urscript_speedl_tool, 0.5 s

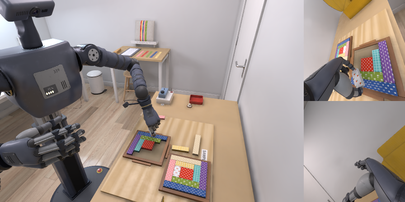R -215 269 330, 65 -5 76, 72 -26 -64, 96, tips 15 -12 123, 21 106 124, 4 106 125, -13 107 122, -28 104 102. L -16 661 745, 17 97 18, -30 -12 95, 37, tips 15 -11 124, 15 -81 125, 6 -45 63, -10 -42 56, -22 -42 51. Base. Camera 751, -1 53 85, 100 3 0

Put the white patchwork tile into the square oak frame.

speedl(in_tool([0.000, 0.000, 0.000, 0.00, 0.00, 0.00]), a=5) # right
rq_move(0) # right
set_thumb([0.000, 0.000, 0.000]) # right
set_index([0.000, 0.000, 0.000]) # right
set_middle([0.000, 0.000, 0.000]) # right
set_ring([0.000, 0.000, 0.000]) # right
set_little([0.000, 0.000, 0.000]) # right
speedl(in_tool([0.004, -0.084, 0.009, 0.09, -0.10, 0.69]), a=5) # left
rq_move(197) # left
set_thumb([0.000, 0.000, 0.000]) # left
set_index([0.000, 0.000, 0.000]) # left
set_middle([0.000, 0.000, 0.000]) # left
set_ring([0.000, 0.000, 0.000]) # left
set_little([0.000, 0.000, 0.000]) # left
set_base([0.000, 0.000, 0.000])
